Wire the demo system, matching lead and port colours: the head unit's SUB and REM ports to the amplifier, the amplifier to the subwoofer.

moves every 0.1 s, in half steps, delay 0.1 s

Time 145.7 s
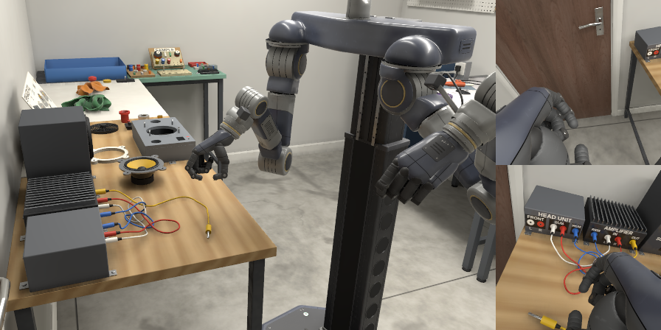C522 R475622514502593464400500493014t517527606i517567608m506544574r490540566l479539560e523632583 L562587428475591533580500560012t517472606i517434608m506457574r490460566l479460560e630601461

hold
hold
hold
hold
hold
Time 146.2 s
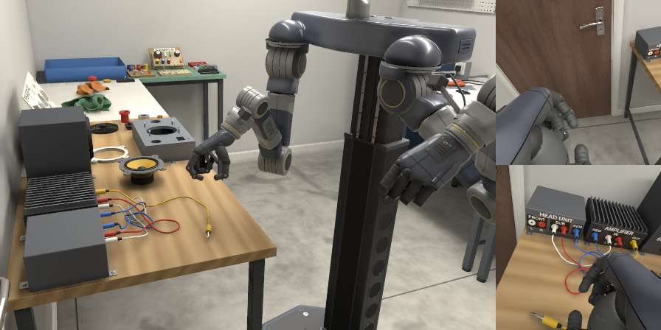C522 R476622513502593464400499493014t517527606i517567608m506544574r490540566l479539560e523632582 L564587427474591534580500560012t517472606i517434608m506457574r490460566l479460560e630601461

R502522505
R501548507
R500570509
R500582509
R501578503
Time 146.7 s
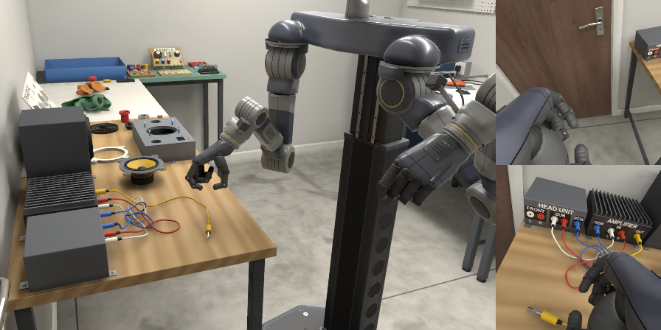C522 R476631514502593464400499493014t517527606i517567608m506544574r490540566l479539560e527633591 L564587428474591534580500560012t517472606i517434608m506457574r490460566l479460560e630601461

R499560497
R499532497
R500510500
hold
hold
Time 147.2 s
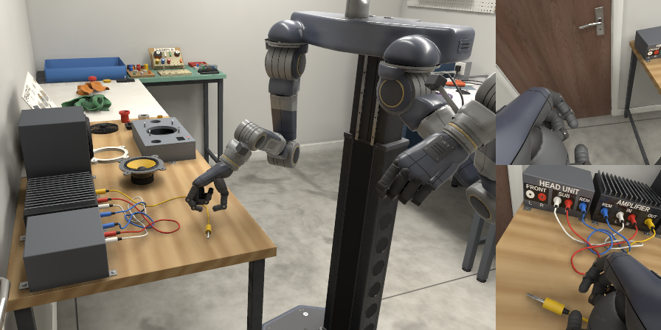C522 R475644513502593464400499493014t517527606i517567608m506544574r490540566l479539560e531633598 L563587428474591534580500560012t517472606i517434608m506457574r490460566l479460560e630601461

R504518484506500501500
R505538466511500501500
R502544471513500501500
R503538486513500501500
R502522497
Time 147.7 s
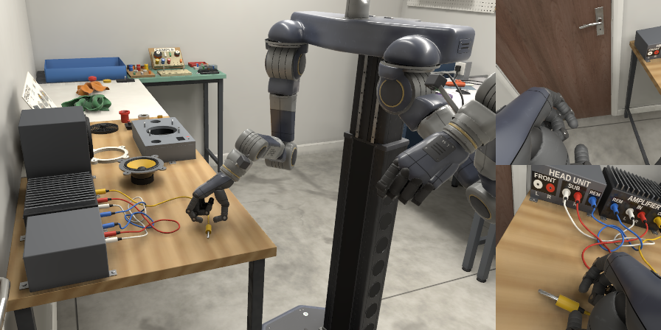C522 R476651508502596471400499493014t517527606i517567608m506544574r490540566l479539560e528633594 L563587428474591534580500560012t517472606i517434608m506457574r490460566l479460560e630601461

R501508503
hold
hold
Rt500504500i500496500
Rt500505500i500495500
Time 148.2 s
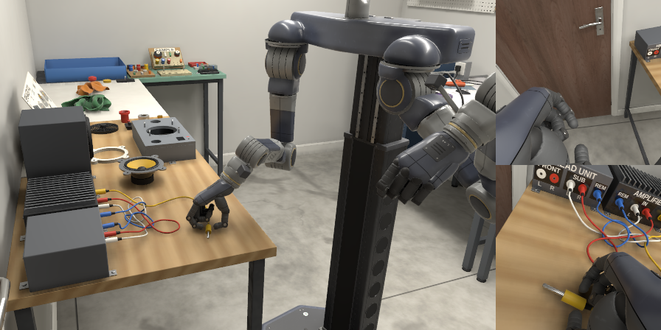C522 R476655508501596474400499493014t517527606i517567608m506544574r490540566l479539560e528633593 L563587428474591534580500560012t517472606i517434608m506457574r490460566l479460560e630601461

hold
Ri501495500
Rt501502500i501495500m500500501
Ri501495500
Rt500503500i500495500
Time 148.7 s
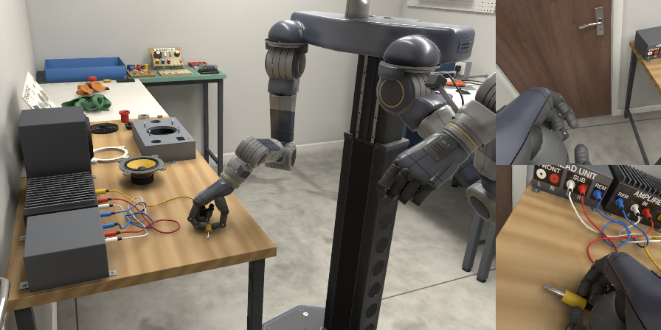C522 R476654508501596474400499493005t517532606i518560608m506544574r490540566l479539560e528633593 L563587428474591534580500560012t517472606i517434608m506457574r490460566l479460560e630601461

Rt500501500i500499500
Rt500502498i500497498m500500499r500500499l500500499
Rt501505497i501494496m500500497r500500497l500500497
R499498502t501508496i502491495
R498484503500504500500m500500497r500500497l501500497
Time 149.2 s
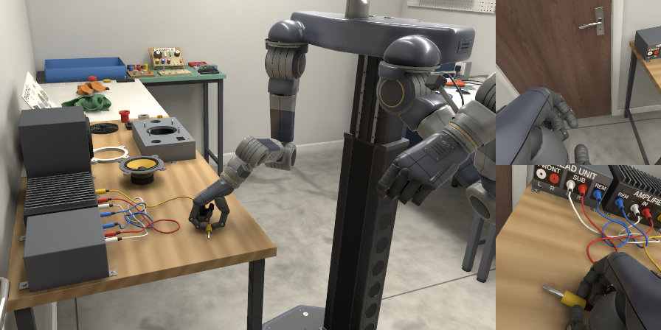C522 R476654508501596474400499493003t518533606i518558608m506544573r490540565l479539559e528633593 L563587428474591534580500560012t517472606i517434608m506457574r490460566l479460560e630601461

R497468510501508503500t501509496i502490495m500500497r500500497l501501497
R492454518502518505500t500507497i500493497m500500497
R483446531501530507500t500504498i500495498m500500497r500500497l500500498
R471446544501536507500i500495497m500500497r500500497l500500498
R464452553503536506500t500506497i501494496m500500497l500500498
